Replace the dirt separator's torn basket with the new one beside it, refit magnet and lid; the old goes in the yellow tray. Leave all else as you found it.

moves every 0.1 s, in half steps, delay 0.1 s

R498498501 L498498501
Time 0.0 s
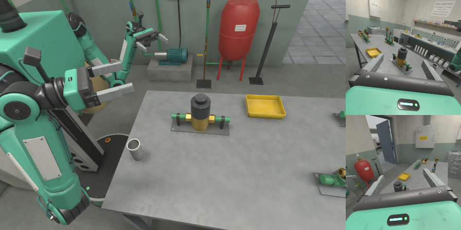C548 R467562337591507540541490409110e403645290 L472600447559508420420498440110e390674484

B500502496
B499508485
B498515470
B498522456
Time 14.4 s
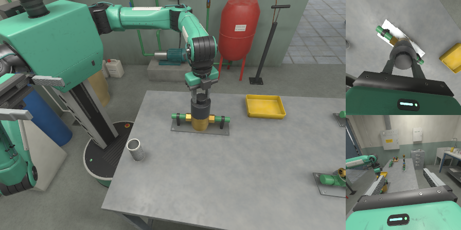C548 R424562322599507490491490401110e345645312 L518625380500600500593500536046e501580470

L496498502498400501500
L496498502497390499500
L496496502497388499500
L496496502497386499500
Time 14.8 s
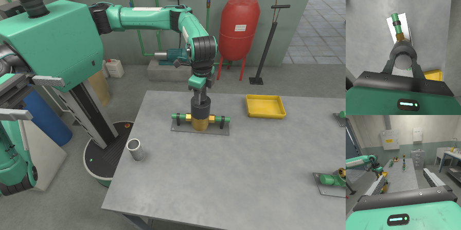C548 R424562322599507490491490401110e345645312 L518625380500600500546500589046e501581470

L496496502499388498500
L496496502499390498500
L496496502499388498500
L496496502499386498500
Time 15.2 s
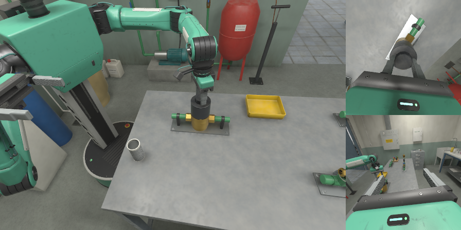C548 R424562322599507490491490401110e345645312 L518625380500600500465499594046e501581470

L496496502499388498500
L496496502499388498500
L496494502498388496500
L498494501498388496500
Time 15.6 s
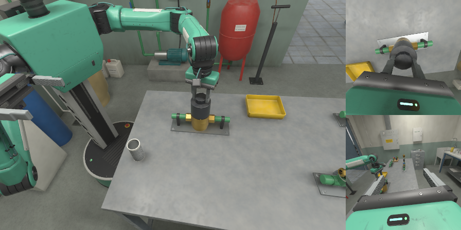C548 R424562322599507490491490401110e345645312 L518625380499600500407499537046e501583470

L498494501500388496500
L498494501500388496500
L498494501501388497500
L498494501501390497500
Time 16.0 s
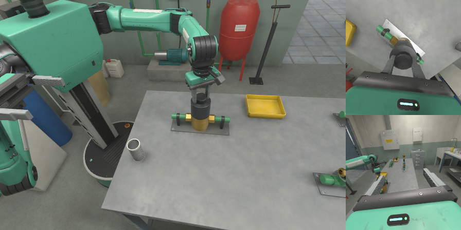C548 R424562322599507490491490401110e345645312 L518625380499600500410499456046e501584470

L496494502501388497500
L496494502501388497500
L496494502501388497500
L496494502501388497500
